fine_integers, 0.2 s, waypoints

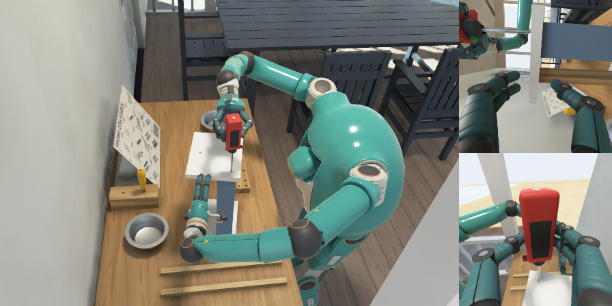R 417 89 534, 3 99 -15, 100 -2 1, 35, tips 0 -22 143, 12 30 148, -12 30 147. L 508 135 368, -22 -98 0, 0 0 -100, 49, tips 0 33 145, 12 -33 147, -12 -32 147. Base. Camera 566 958 1283, -11 -72 -68, -99 12 4
41692,8853,53419,-13392,-13156,-11553,3501,0,-2218,14284,1151,2987,14755,-1151,2999,14705,50824,13491,36830,-2329,-21085,21013,4892,0,3337,14539,1152,-3287,14692,-1152,-3244,14674,0,0,0

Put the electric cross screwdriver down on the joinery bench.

41707,8853,55519,-13503,-13079,-11662,1955,0,1282,12484,1152,-213,13555,-1151,-201,13605,50796,13485,36842,-2335,-21086,21014,4873,0,3317,14515,1151,-3268,14705,-1152,-3277,14680,-5,-1,1
